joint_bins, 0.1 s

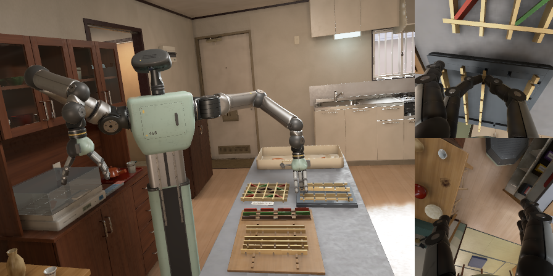R joints -23 134 31 119 -68 34 57, 445 -326 357, 0 0 -100, 0 100 0, 126, tips 0 -75 145, 23 74 147, 0 74 147, -23 74 147. L joints 88 120 -116 103 -55 -2 42, 195 644 55, 13 -1 -99, -87 49 -12, 0, tips 0 9 144, 23 -77 145, 0 -8 145, -23 -86 142. Torso joints 829. Base. Camera 1659 -128 687, -96 20 -20, 23 97 -11

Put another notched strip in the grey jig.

128 128 128 128 128 128 128 255 128 128 128 128 128 128 128 128 128 128 128 128 128 127 128 127 128 129 128 0 128 128 128 128 128 128 128 128 128 128 128 128 128 128 128 128
